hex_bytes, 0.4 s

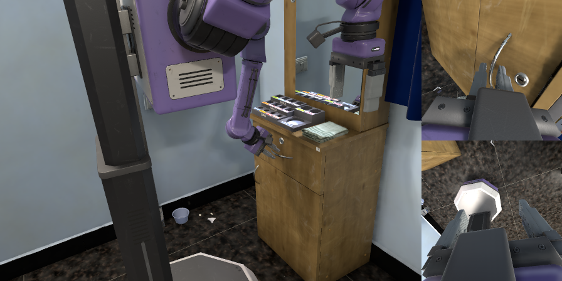R 276 240 677, 0 100 0, 33 0 -95, 94. L 182 592 1141, 62 71 33, 63 -71 33, 20. Base. Camera 1159, -4 41 91, 100 9 0

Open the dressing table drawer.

8008008008008008000007F8808885800800800C8B800800800
